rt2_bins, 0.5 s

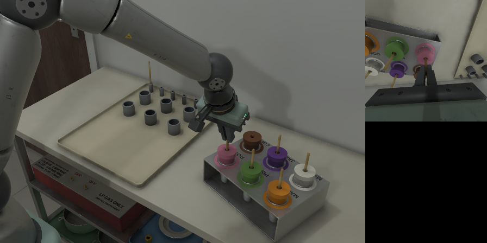R 521 -268 159, 34 0 -94, 0 100 0, 5. Base. Camera -154 -628 735, 66 49 -57, 58 -81 -2

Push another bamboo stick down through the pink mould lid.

0 128 128 127 128 127 128 196 128 128 128
